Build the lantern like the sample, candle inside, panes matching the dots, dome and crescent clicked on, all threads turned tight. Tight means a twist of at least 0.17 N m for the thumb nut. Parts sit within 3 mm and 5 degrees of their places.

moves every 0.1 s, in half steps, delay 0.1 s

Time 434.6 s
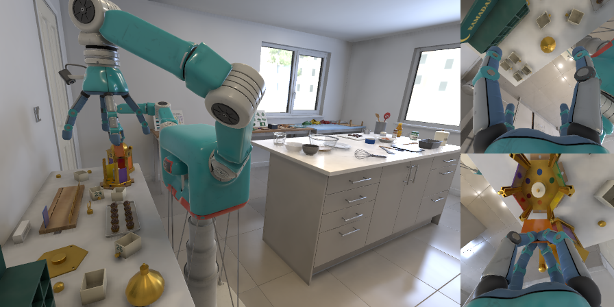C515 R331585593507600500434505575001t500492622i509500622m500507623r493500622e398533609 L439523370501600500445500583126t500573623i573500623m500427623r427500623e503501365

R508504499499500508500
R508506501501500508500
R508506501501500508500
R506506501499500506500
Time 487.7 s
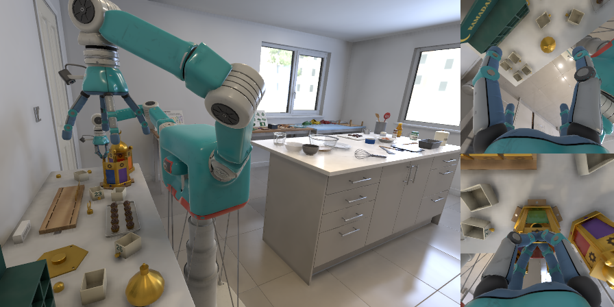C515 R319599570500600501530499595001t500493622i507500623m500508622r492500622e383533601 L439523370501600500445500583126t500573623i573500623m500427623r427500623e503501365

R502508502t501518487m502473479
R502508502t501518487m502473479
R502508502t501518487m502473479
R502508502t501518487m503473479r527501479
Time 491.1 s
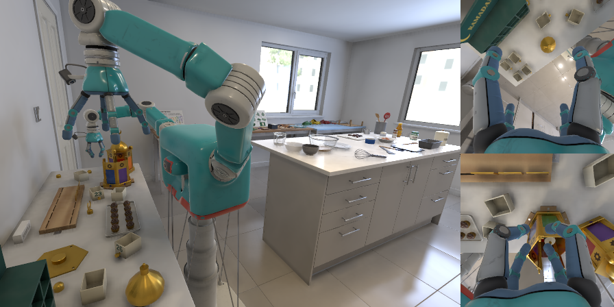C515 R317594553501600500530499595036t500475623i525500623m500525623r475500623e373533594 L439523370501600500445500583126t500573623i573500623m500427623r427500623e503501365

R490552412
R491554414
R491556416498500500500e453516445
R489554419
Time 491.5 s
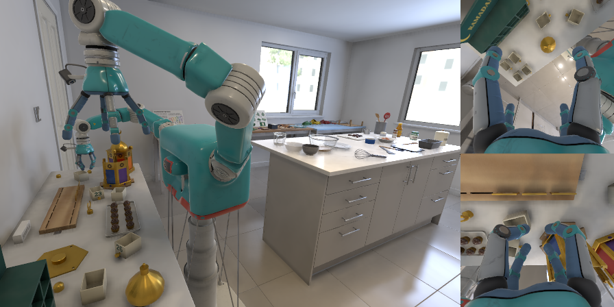C515 R314607533501600501530499595036t500475623i525500623m500525623r475500623e362537582 L439523370501600500445500583126t500573623i573500623m500427623r427500623e503502365

R490550423
R492548434
R494540450498500502500
R497528470
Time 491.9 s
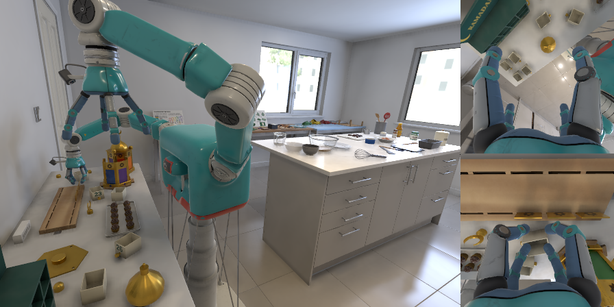C515 R312617519501600500530500595036t500475623i525500623m500525623r475500623e355541573 L439523370501600500445500583126t500573623i573500623m500427623r427500623e503502365

R500516488
R501508496
hold
hold
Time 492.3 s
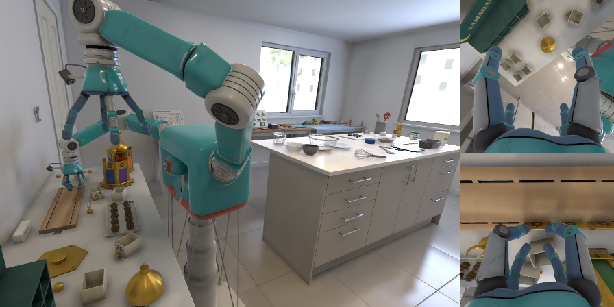C515 R312622514500600500530500595036t500475623i525500623m500525623r475500623e353544569 L439523370501600500445500583126t500573623i573500623m500427623r427500623e503502365

hold
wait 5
R500506500t500505500i496500500m500495500r505500500
R502516500
R502526502t500506500i496500500m500495500
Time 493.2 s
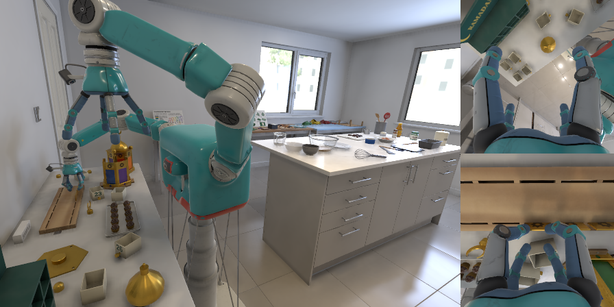C515 R312623514500600499530501595032t500477623i524500623m500523623r477500623e353545569 L439523370501600500445500583126t500573623i573500623m500427623r427500623e503502365

R502532502502500500500t500505500i495500500m500495500r505500500
R500530500t500505500m500495500r505500500
R500520500t500505500i495500500m500495500r505500500
R502508502t500505500i495500500m500495500r505500500
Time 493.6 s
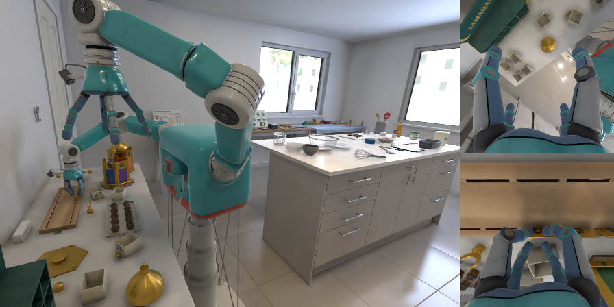C515 R312630514500600500530500595020t500484623i519500623m500517623r483500623e352548567 L439523370501600500445500583126t500573623i573500623m500427623r427500623e503502365

R502500502t500505500i495500500m500495500r505500500
Rt500505500i495500500m500494500r505500500
Rt500505500i495500500m500494500r505500500
Rt500506500i495500500m500494500r506500500
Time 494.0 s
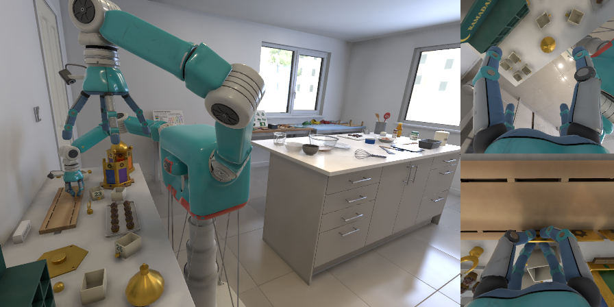C515 R312631514500600500530500595009t500490624i513500623m500512624r488500623e352548567 L439523370501600500445500583126t500573623i573500623m500427623r427500623e503502365

Rt500501500i495500500r506500500
Rt500500499i495500500m500499499r501500499
Rt500504498i498500499m500496498r504500498
Rt500513493i487500492m500484491r515500491
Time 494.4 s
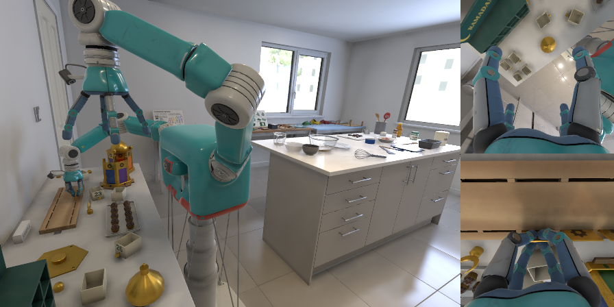C515 R312631514500600500530500595006t500490624i510500624m500510624r490500624e352548567 L439523370501600500445500583126t500573623i573500623m500427623r427500623e503502365

Rt500520488i477500483m500473482r526500482
R500486500t500524483i471500476m500467474r532500474
R500470500t500523484i472500478m500469475r531500476
R502448502r530500476
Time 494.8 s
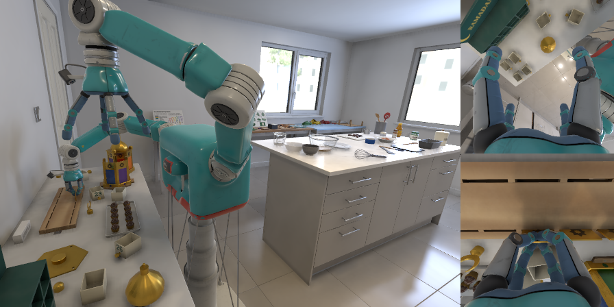C515 R312628514500600500530500595001t500493623i508500622m500507623r493500623e352547568 L439523370501600500445500583126t500573623i573500623m500427623r427500623e503502365

R505432505
R509416517
R517408530502500502500
R525414547504500501500
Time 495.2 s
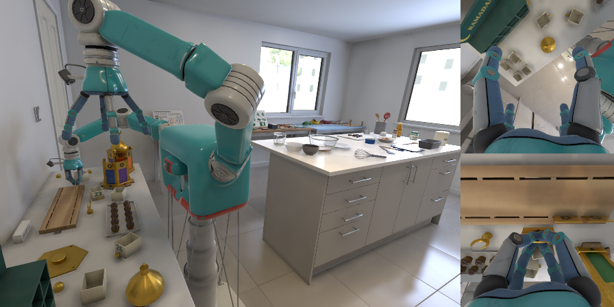C515 R314611518499600501530499595000t500493623i508500622m500507623r493500623e356539574 L439523370501600500445500583126t500573623i573500623m500427623r427500623e503502365

R532424562504500501500
R535434571
R538440577502500500500
R541444581504500501500
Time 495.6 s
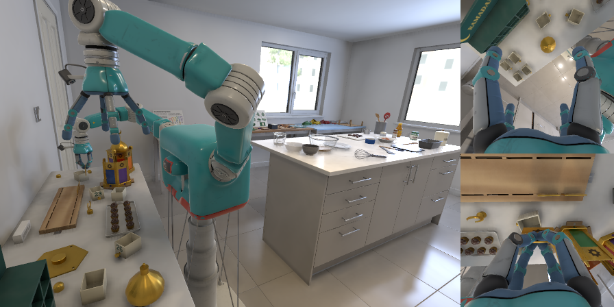C515 R321597533498600503530498595000t500493623i508500622m500507623r493500623e367534587 L439523370501600500445500583126t500573623i573500623m500427623r427500623e503502365

R543448580504500501500
R543458584504500501500
R544470588
R546480590504500499500
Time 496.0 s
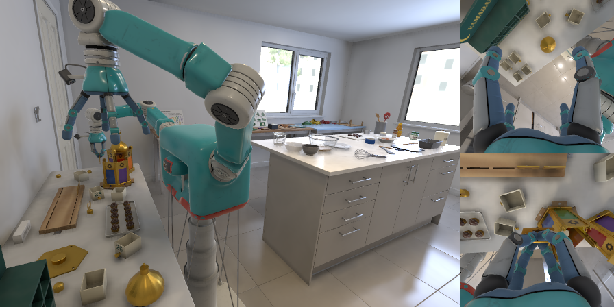C515 R330588552497600506530496595000t500493623i508500622m500507623r493500623e383531601 L439523370501600500445500583126t500573623i573500623m500427623r427500623e503502365

R549490592504500501500e582502548
R547496592e584510544
R546500588502500500500
R541502579504500499500
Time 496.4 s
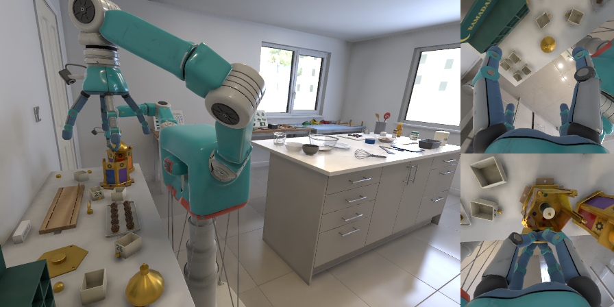C515 R340587572496600508530494595000t500493623i508500622m500507623r493500623e401533610 L439523370501600500445500583126t500573623i573500623m500427623r427500623e503501365

R533502566
R523502545
R514502528
R506502513
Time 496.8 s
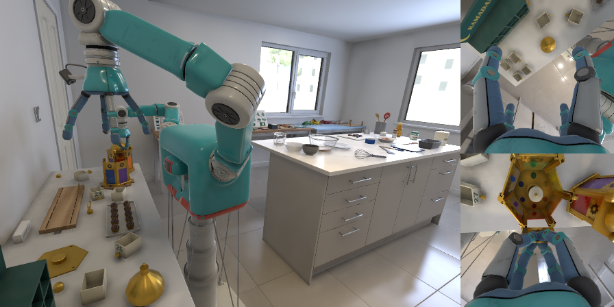C515 R345588582496600509530493595000t500493623i508500622m500507623r493500623e410533613 L439523370501600500445500583126t500573623i573500623m500427623r427500623e503501365

R503500506
hold
hold
R500498500500500502500
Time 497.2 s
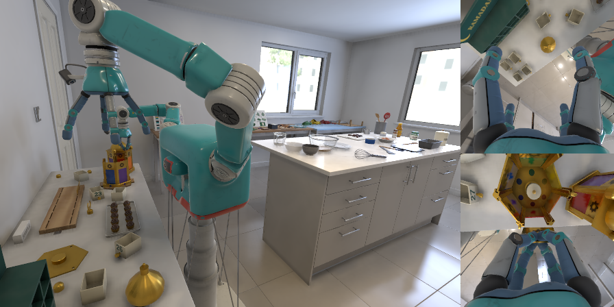C515 R346588583496600509530493595000t500493623i508500622m500507623r493500623e412533613 L439523370501600500445500583126t500573623i573500623m500427623r427500623e503501365

hold
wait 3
R502498500
R502504500502500500500
R502508500
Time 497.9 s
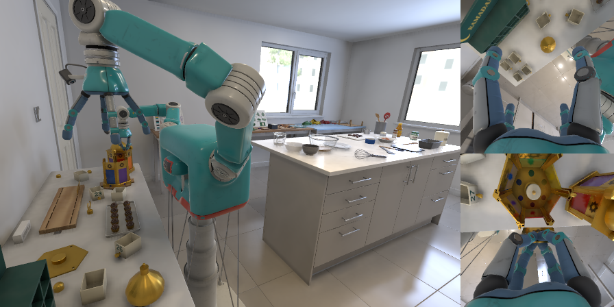C515 R346589583495599509530493595000t500493623i508500622m500507623r493500623e412533613 L439523370501600500445500583126t500573623i573500623m500427623r427500623e503501365

R502510500502502500500
R502508500502502500500
R502508500
R502508502e500508502
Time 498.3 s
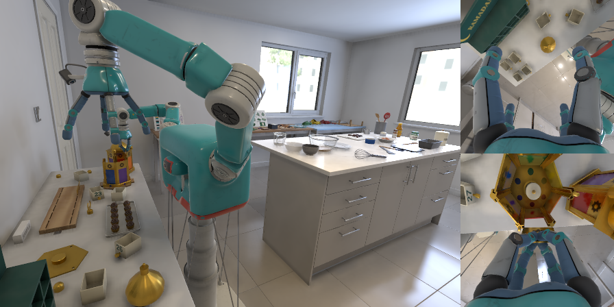C515 R346591583496599511531491595000t500493623i508500622m500507623r493500623e412533613 L439523370501600500445500583126t500573623i573500623m500427623r427500623e503501365

R502508502
R502506502
R504504501
R504502501
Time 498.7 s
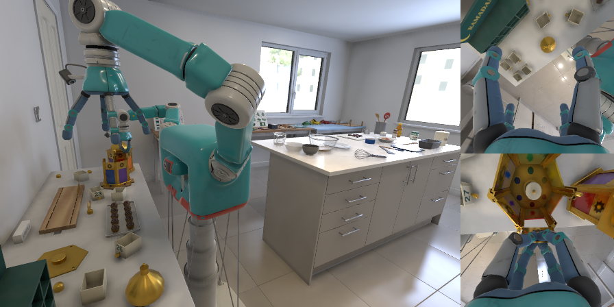C515 R346593583496599511531491595000t500493623i508500622m500507623r493500623e412534613 L439523370501600500445500583126t500573623i573500623m500427623r427500623e503502365

R504502499
R504502497
R502502498
R500502500496500499500
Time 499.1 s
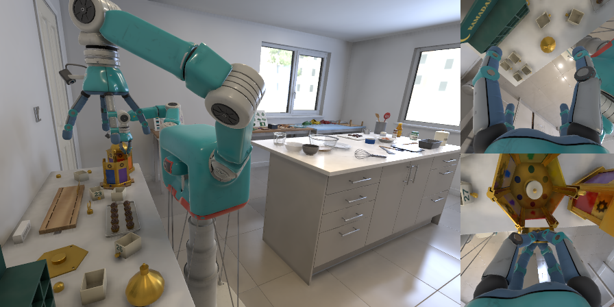C515 R347594583495599511531491595000t500493623i508500622m500507623r493500623e412534613 L439523370501600500445500583126t500573623i573500623m500427623r427500623e503502365

R498502500493500497500
R498502502493500497500
R499504504493500495500
R499506504491500495500
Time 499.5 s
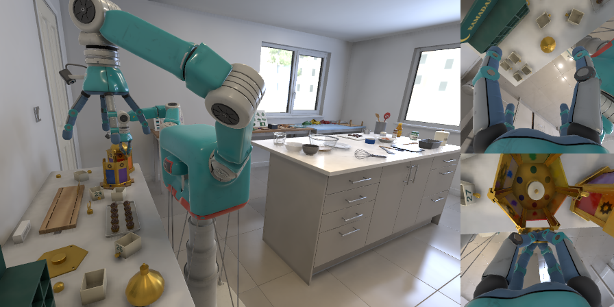C515 R347595583498600507531494595000t500493623i508500622m500507623r493500623e412534613 L439523370501600500445500583126t500573623i573500623m500427623r427500623e503502365

R499508504491500497500
R501508504
R500506502i473499478m499470475r530499476
R500508500i473499478m499470475r530499476
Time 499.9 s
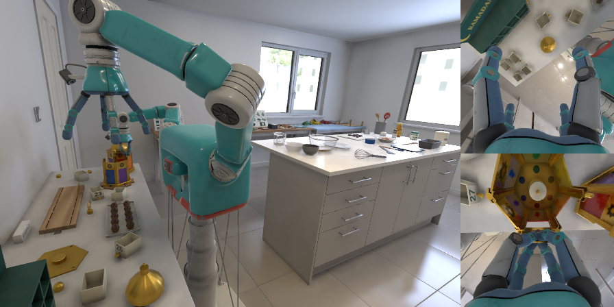C515 R347598584500600502531498595000t500493623i508500622m500507623r493500623e412534613 L439523370501600500445500583126t500573623i573500623m500427623r427500623e503502365

R500508500i473499478m499470475r530499476
R502508502i473499478m499470475r530499476
R502508502i473499478m499470475r530499476
R502508500498500498500i472499478m499470475r530499476
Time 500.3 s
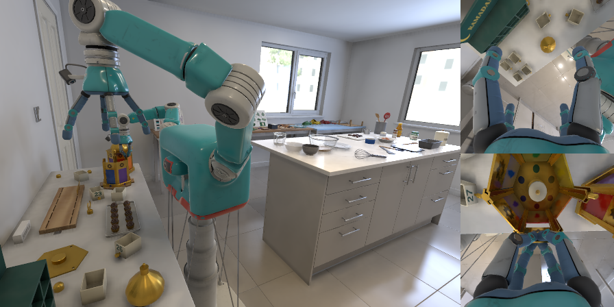C515 R347600584500600502531498595000t500493623i508500622m500507623r493500623e411534613 L439523370501600500445500583126t500573623i573500623m500427623r427500623e503502365

R500508500i472499478m499470475r530499476
R500508502500500500500i472499478m499470475r530499476
R500506500i473499478m499470475r530499476
R502506500i473499478m499470475r530499476
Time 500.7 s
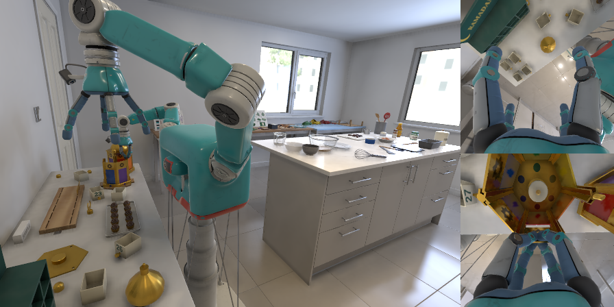C515 R347602584500600502531498595000t500493623i508500622m500507623r493500623e411534613 L439523370501600500445500583126t500573623i573500623m500427623r427500623e503502365

R502508500i472499478m499470475r530499476
R500508502i472499478m499470475r530499476
R500508502i472498478m499470475r529499476
R500506500i472498478m499470475r529498476
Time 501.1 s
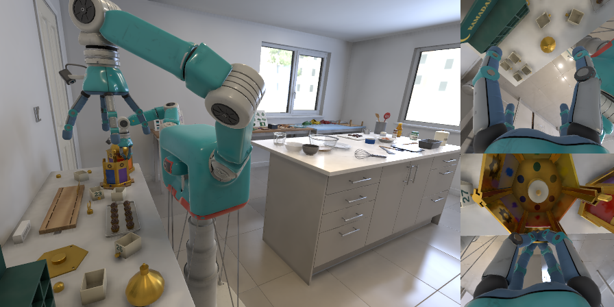C515 R347604584500600502531498595000t500493623i508500622m500507623r493500623e410534613 L439523370501600500445500583126t500573623i573500623m500427623r427500623e503502365

R502504500i472498478m499470475r530498476
Ri473498478m499470475r530498476
Ri472498478m499470475r529498476
R500500502i472498478m499470475r529498476
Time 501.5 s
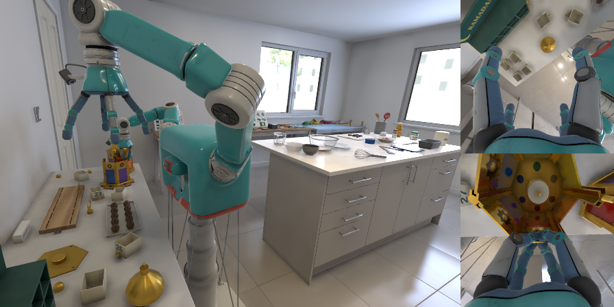C515 R347605584500600502531498595000t500493623i508500622m500507623r493500623e410534613 L439523370501600500445500583126t500573623i573500623m500427623r427500623e503502365

Ri472498478m499470475r529498476
Rt500514491i482499488m499480487r519499487
R500498500t500502498i497500498m500496498r504500498
Rt500499500i501500500m500501500r499500500
R500496500t500498500i502500500m500502500r498500500
R502492500t500497500i503500500m500503500r497500500
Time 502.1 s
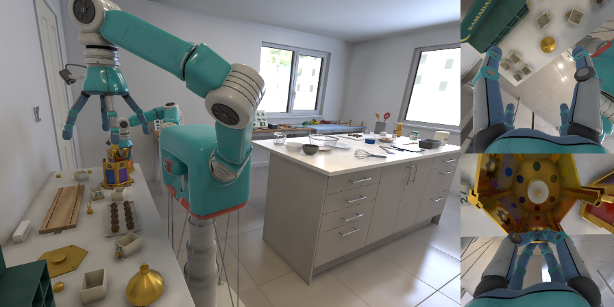C515 R346605584500600502531498595005t500491624i510500623m500509624r490500624e410533613 L439523370501600500445500583126t500573623i573500623m500427623r427500623e503502365

R502482500t500494499i506500499m500506499r494500499
R500464500t500484499i516500500m500516499r485500499e507506503
R495442495i516500500e505506503
R485432482t500491500i510500501m500510500e488500498
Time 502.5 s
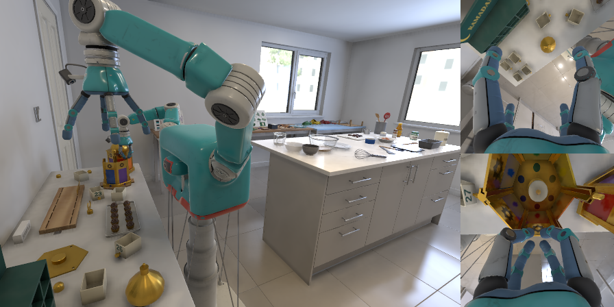C515 R346598583500600502531498595030t500478623i521500622m500521623r480500622e411534613 L439523370501600500445500583126t500573623i573500623m500427623r427500623e503501365

R465438459i503500501r496500501e454496489
R448458437498500498500
R437486423
R435508419
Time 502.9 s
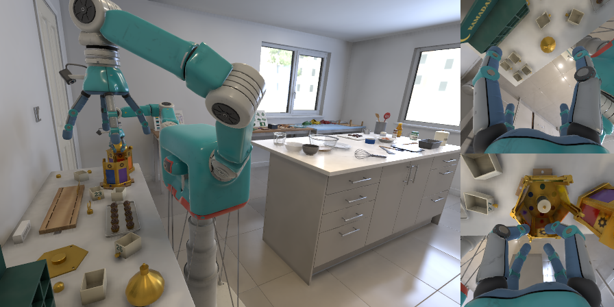C515 R336589571501600501531499595036t500475623i525500623m500525623r475500623e397533609 L439523370501600500445500583126t500573623i573500623m500427623r427500623e503501365

R435516419
R437520421
R437530423
R440544426498498502500
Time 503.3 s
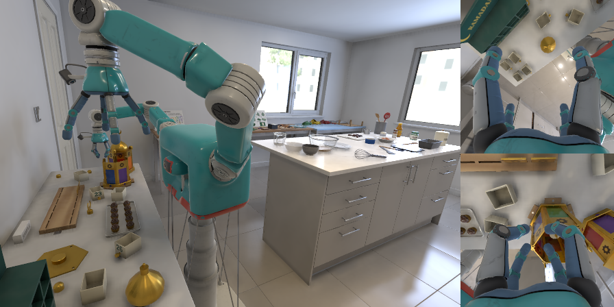C515 R322594553501600501531499595036t500475623i525500623m500525623r475500623e378532597 L439523370501600500445500583126t500573623i573500623m500427623r427500623e503501365

R445556432
R450564439
R455570442e442522438
R459572448e448526439
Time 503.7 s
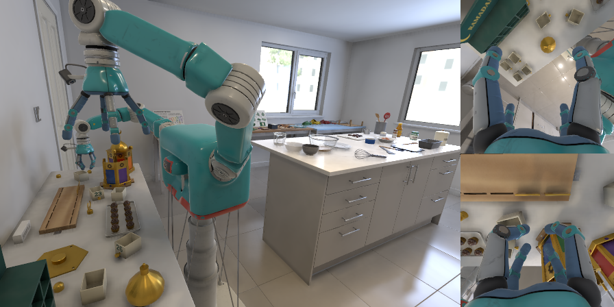C515 R310609538501600500530499595036t500475623i525500623m500525623r475500623e363536584 L439523370501600500445500583126t500573623i573500623m500427623r427500623e503501365

R465564455e457526444
R475552468
R485536482
R495520493
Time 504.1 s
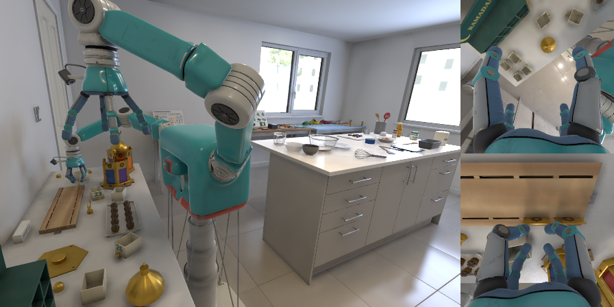C515 R304620531501600500530499595036t500475623i525500623m500525623r475500623e357541575 L439523370501600500445500583126t500573623i573500623m500427623r427500623e503501365

R499508496
R500502498
hold
hold
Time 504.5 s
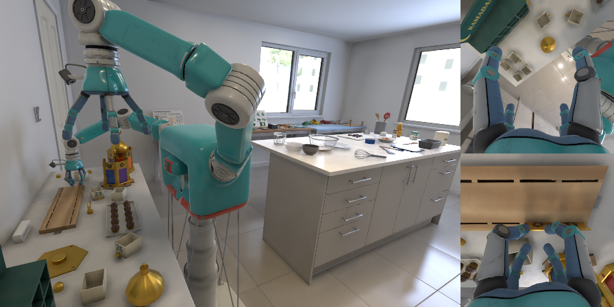C515 R303622530500600500530500595036t500475623i525500623m500525623r475500623e355542573 L439523370501600500445500583126t500573623i573500623m500427623r427500623e503501365

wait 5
R502506502t500505500i495500500m500495500r506500500
R502514502
R500526500t500505500i494500500r506500500
R500532500t500505500i494500500m500495500r506500500
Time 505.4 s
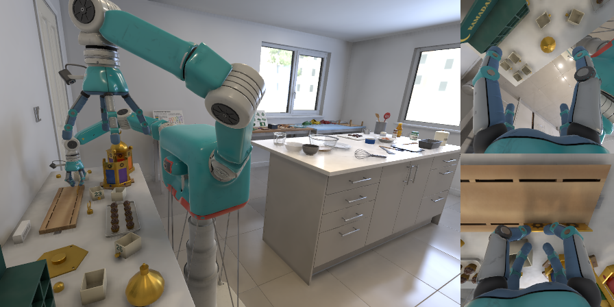C515 R304625530500600500530500595028t500479623i521500623m500521623r480500624e355544573 L439523370501600500445500583126t500573623i573500623m500427623r427500623e503501365

R502528502t500505500i494500500m500495500r506500500
R502518502498500500500t500505500i494500499m500495500r506500499
R502508500t500505500i494500499m500495500r506500499
Rt500505500i494500500m500495500r506500500
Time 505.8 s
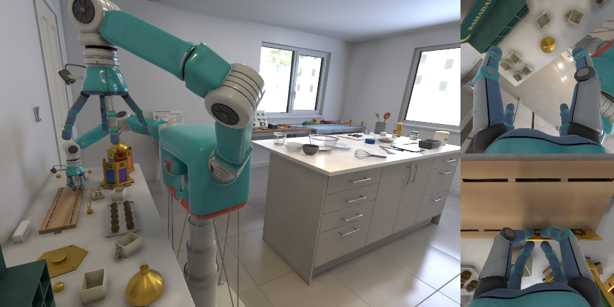C515 R304631530500600500530500595018t500485623i515500623m500516623r486500623e354546572 L439523370501600500445500583126t500573623i573500623m500427623r427500623e503501365

Rt500505500m500495500r505500500
Rt500505500i495500500m500495500r505500500
Rt500505500i494500500m500495500r502500500
Rt500499500i499500500m500494500
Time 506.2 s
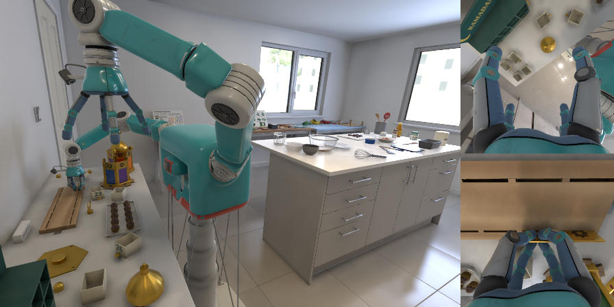C515 R304631530500600499530501595008t500490624i510500624m500511624r490500624e354546572 L439523370501600500445500583126t500573623i573500623m500427623r427500623e503501365

R500498502t500504498i493500496m500493497r508500496
Rt500513492i481500487m500482488r520500487
Rt500521486i472500478m500474479r529500478
R502494500t500522484i470500475m500472476r530500475
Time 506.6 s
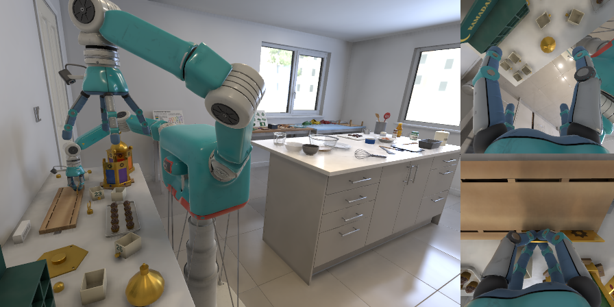C515 R303631530500600499530501595003t500492623i508500623m500508623r492500623e354546572 L439523370501600500445500583126t500573623i573500623m500427623r427500623e503501365

R502484502t500520486i471500477m500473478r529500477
R501468504500502500500
R504448510500508500500
R507430519500514498500
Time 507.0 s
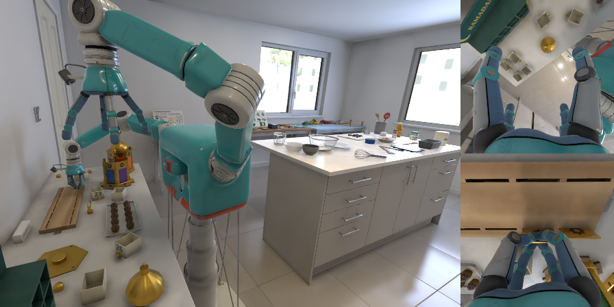C515 R304627530500600499531500595001t500493622i507500623m500507622r493500623e356543574 L439523370501600500445500583126t500573623i573500623m500427623r427500623e503501365

R509420531498524498500
R510416541498534498500
R514420548496538499500
R516424552496536501500
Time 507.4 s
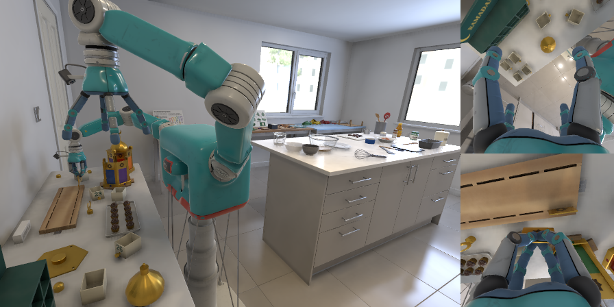C515 R305609538501600498550502586001t500493622i507500623m500507622r493500623e362537583 L439523370501600500445500583126t500573623i573500623m500427623r427500623e503501365

R517426556498536500500
R517428556498538498500
R518436562496538499500
R519444570496536501500
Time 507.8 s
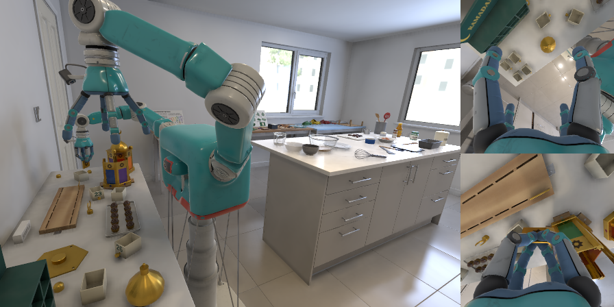C515 R309594550500600495573504569001t500493622i507500623m500507622r493500623e372533592 L439523370501600500445500583126t500573623i573500623m500427623r427500623e503501365

R522458578498536500500
R525472581498536500500
R525488585496536501500
R525500585496536501500
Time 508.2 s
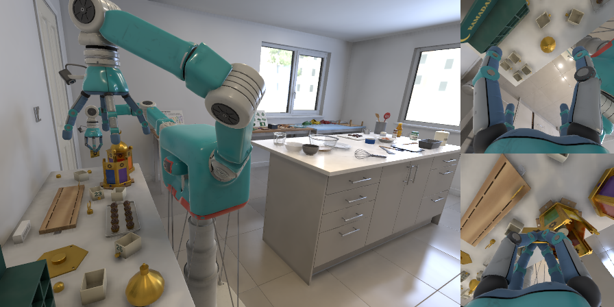C515 R314587567498600492589506546001t500493622i507500623m500507622r493500623e383532601 L439523370501600500445500583126t500573623i573500623m500427623r427500623e503501365

R522506579498532500500
R519506568498526502500
R516506548500518500500e527508516
R511504531500510500500
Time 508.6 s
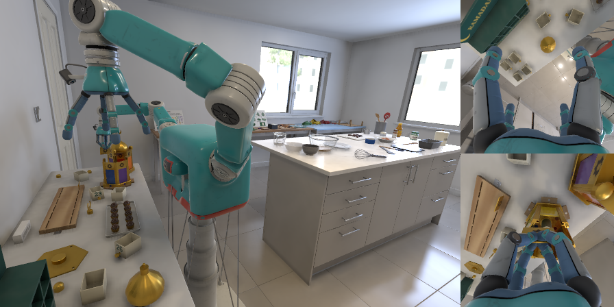C515 R318588583495599491597507524001t500493622i507500623m500507622r493500623e391532606 L439523370501600500445500583126t500573623i573500623m500427623r427500623e503502365

R504500516
R501500508500502500500
hold
hold
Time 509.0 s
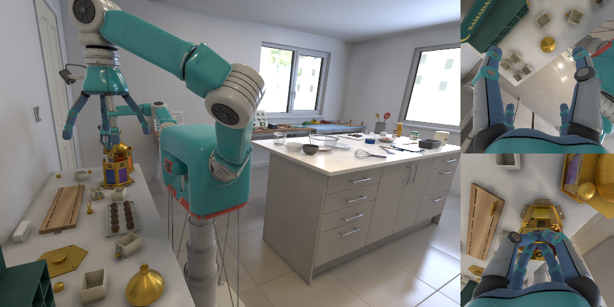C515 R319589587495599491598507521001t500493622i507500623m500507622r493500623e392533607 L439523370501600500445500583126t500573623i573500623m500427623r427500623e503502365

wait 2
Ri471499476r529499477
Ri471499476m500473477r529499477
Ri471499476r529499477
Ri471499476r529499477
Ri471499477r529499478
Ri471499477r529499478
R502498502i471499477r529499478
R502502500498500500500i471499476r529499477
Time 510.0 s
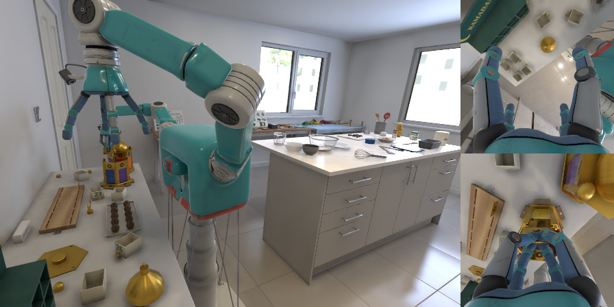C515 R319589586495599491597507521001t500493622i507500623m500507622r493500623e392533607 L439523370501600500445500583126t500573623i573500623m500427623r427500623e503502365

R502506500496500503500i471498476r529498477
R504508499496500503500i471498476r529498477
R504508499496500501500i471498476r529498477
R502508500496498501500i471498476r529498477
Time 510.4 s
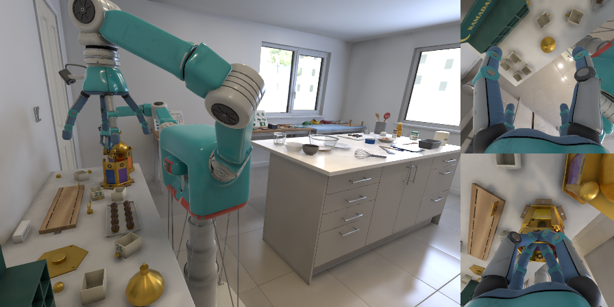C515 R319591586494599488597509521001t500493622i507500623m500507622r493500623e393533607 L439523370501600500445500583126t500573623i573500623m500427623r427500623e503502365

R502508500i471498476r529498477
R504508499i471498476r529498477
R504506499i471498476r529498477
Ri471498476r529498477
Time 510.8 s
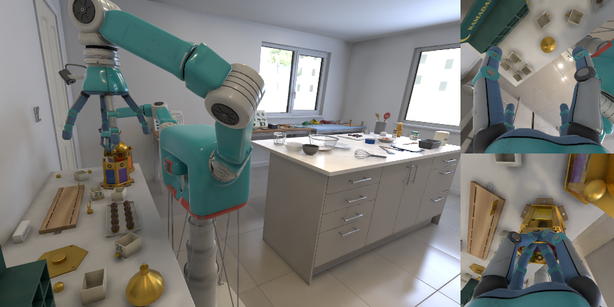C515 R319593586494599487597509522001t500493622i507500623m500507622r493500623e394533607 L439523370501600500445500583126t500573623i573500623m500427623r427500623e503502365

R504500499i471498476r529498477
R504502501i471498476r529498477
R505502503i471498477r529498477
R503504504504500497500i471498477r529498477
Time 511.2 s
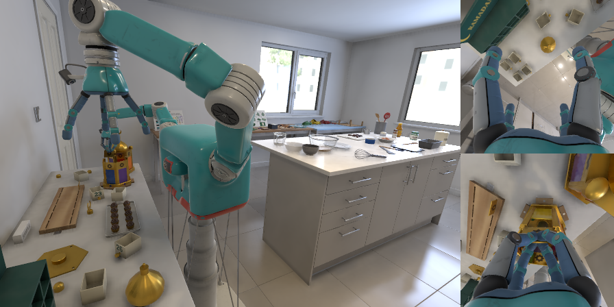C515 R320594586494599487597509522001t500493622i508500623m500507622r493500623e394533608 L439523370501600500445500583126t500573623i573500623m500427623r427500623e503502365

R500504500506500497500i471498477r529498477
R498502500505502495500i471498477r529498477
R498502500507502495500i471498477r529498477
R500504498507500495500i471498477r529498477
